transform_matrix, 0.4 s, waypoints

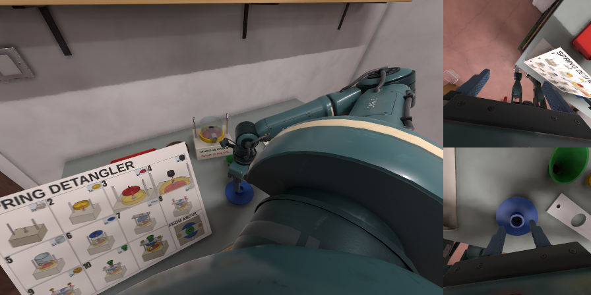R 257 -390 66, 0 0 -100, 12 -99 0, 50. L 463 230 390, 0 0 -100, 0 -100 0, 110. Base. Head -51 41. Camera 82 -65 551, 47 -58 -66, -78 -63 0
right matrix: 0.993 0.118 0.002 0.257 0.118 -0.993 -0.001 -0.390 0.002 0.001 -1.000 0.066; gripper: 0.050
left matrix: 1.000 0.000 0.000 0.463 0.000 -1.000 -0.001 0.230 0.000 0.001 -1.000 0.390; gripper: 0.110
base: 0.000 0.000 0.000
head: -0.893 0.724

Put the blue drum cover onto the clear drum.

right matrix: 0.993 0.119 0.001 0.258 0.119 -0.993 0.000 -0.389 0.001 0.000 -1.000 0.026
left matrix: 1.000 0.000 0.000 0.464 0.000 -1.000 0.000 0.230 0.000 0.000 -1.000 0.390
head: -0.890 0.722
